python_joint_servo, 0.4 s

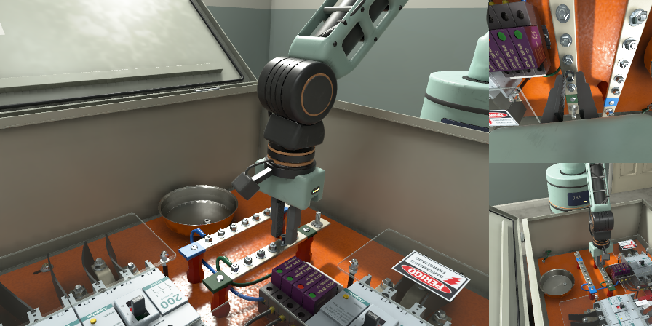R joints 3 70 -4 65 5 45 -14, 717 -60 696, 0 0 -100, 10 -99 0, 15. Torso joints 91. Camera 1042 218 1005, -61 -69 -39, -76 65 2
arm.servo_j([0.050, 1.218, -0.071, 1.132, 0.096, 0.791, -0.247])
arm.gripper.move(0.015)
torso.move(0.091)

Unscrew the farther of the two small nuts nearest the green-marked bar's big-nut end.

arm.servo_j([-0.058, 1.235, -0.278, 1.130, 0.359, 0.820, 0.600])
